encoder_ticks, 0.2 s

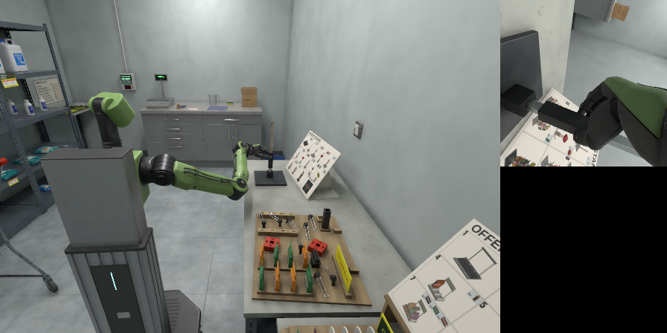R joints 23 59 89 -66 -24, 527 -673 1007, -6 -94 -34, 100 -6 -2, 20, tips 14 27 124, 23 62 126, 6 62 125, -10 43 56. Torso joints 601. Base. Camera -866 -436 1579, 91 -8 -42, -8 -100 1
2314,2716,3061,1301,1779,20,14,27,124,23,62,126,6,62,125,-10,43,56,601,0,0,2048

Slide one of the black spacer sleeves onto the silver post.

2328,2717,3063,1290,1768,5,17,52,115,22,49,121,5,51,121,-10,43,56,573,0,0,2048
